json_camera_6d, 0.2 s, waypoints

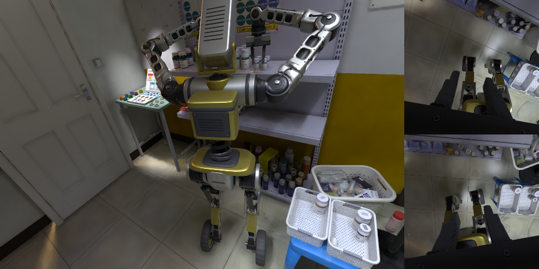R 284 -373 964, 15 83 53, 94 4 -33, 39. L 28 -383 1053, 16 83 54, 90 10 -43, 39. Base. Camera 1448, -15 -83 -53
{"right": {"position": [0.284, -0.373, 0.964], "rotation": [0.299, -0.551, 0.779, 0.942, 0.041, -0.333], "gripper": 0.039}, "left": {"position": [0.028, -0.383, 1.053], "rotation": [0.410, -0.549, 0.728, 0.898, 0.103, -0.428], "gripper": 0.039}, "base": [0.000, 0.000, 0.000]}

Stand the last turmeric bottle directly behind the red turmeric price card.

{"right": {"position": [0.285, -0.373, 0.965], "rotation": [0.300, -0.549, 0.780, 0.942, 0.042, -0.333], "gripper": 0.039}, "left": {"position": [0.029, -0.383, 1.054], "rotation": [0.411, -0.547, 0.729, 0.898, 0.103, -0.428], "gripper": 0.039}, "base": [0.002, 0.000, -0.040]}
